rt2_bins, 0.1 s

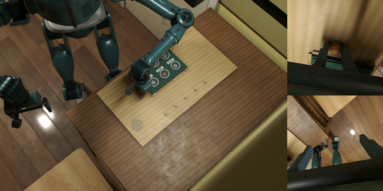R 510 -219 1094, 0 0 -100, 0 -100 0, 110. L 411 213 826, 0 1 -100, -91 -42 -1, 30. Base. Camera 981 52 2141, -38 12 -92, 27 96 1

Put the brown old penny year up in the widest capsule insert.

0 128 128 128 128 128 128 0 125 130 138 128 128 116 191 128 128 128
